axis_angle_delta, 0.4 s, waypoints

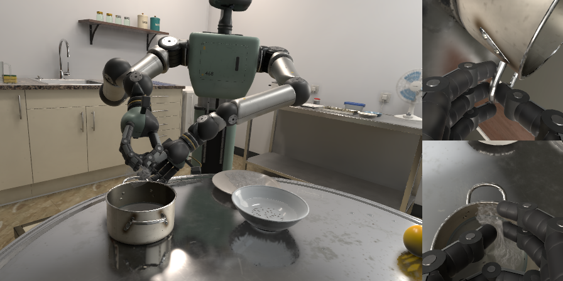R 773 -208 917, 69 20 -69, 39 -91 12, 2, tips 0 -5 142, 23 13 146, 0 14 148, -23 -21 103. L 655 -222 829, 45 -68 -58, 66 -19 73, 0, tips 0 10 144, 23 -5 147, 0 -8 147, -23 -2 145. Camera 1389 -81 1148, -97 4 -26, 2 100 8

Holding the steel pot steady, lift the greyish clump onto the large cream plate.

right position: 0.0 0.0 0.0; gripper: 0.0; thumb: 0.0 0.2 0.0; index: 0.0 0.0 0.0; middle: 0.0 -0.4 -0.1; ring: 0.0 0.0 0.1
left position: 0.0 0.0 0.1; rotation: -0.97 -0.11 0.24 0.4; thumb: 0.0 -1.2 -0.5; index: 0.0 0.6 -0.2; middle: 0.0 1.1 -0.5; ring: 0.0 0.7 -0.3
